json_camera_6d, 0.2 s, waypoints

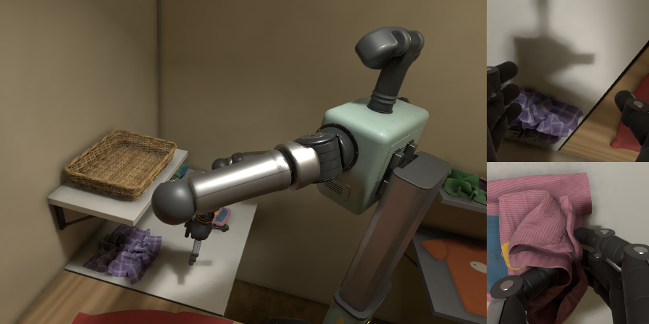R -167 204 1478, -32 78 54, -93 -38 0, 2, tips 0 -7 144, 23 15 146, 0 12 150, -23 15 146. L -178 301 1147, -33 78 54, 8 59 -80, 95, tips 0 57 145, 23 -55 146, 0 -55 146, -23 -55 146. Base. Camera 1833, 13 -84 -53
{"right": {"position": [-0.167, 0.204, 1.478], "rotation": [-0.205, 0.503, -0.840, -0.926, -0.377, 0.000], "gripper": 0.002, "thumb": [0.000, -0.007, 0.144], "index": [0.023, 0.015, 0.146], "middle": [0.000, 0.012, 0.150], "ring": [-0.023, 0.015, 0.146]}, "left": {"position": [-0.178, 0.301, 1.147], "rotation": [0.942, 0.221, 0.252, 0.076, 0.592, -0.803], "gripper": 0.095, "thumb": [0.000, 0.057, 0.145], "index": [0.023, -0.055, 0.146], "middle": [0.000, -0.055, 0.146], "ring": [-0.023, -0.055, 0.146]}, "base": [0.000, 0.000, 0.000]}

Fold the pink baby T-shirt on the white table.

{"right": {"position": [-0.167, 0.203, 1.479], "rotation": [-0.205, 0.503, -0.840, -0.926, -0.377, 0.000], "gripper": 0.009, "thumb": [0.000, -0.009, 0.145], "index": [0.023, 0.025, 0.148], "middle": [0.000, 0.019, 0.151], "ring": [-0.023, 0.025, 0.148]}, "left": {"position": [-0.179, 0.300, 1.147], "rotation": [0.944, 0.221, 0.244, 0.071, 0.587, -0.806], "gripper": 0.096, "thumb": [0.000, 0.058, 0.145], "index": [0.023, -0.055, 0.146], "middle": [0.000, -0.056, 0.146], "ring": [-0.023, -0.055, 0.146]}, "base": [0.000, 0.000, -0.001]}
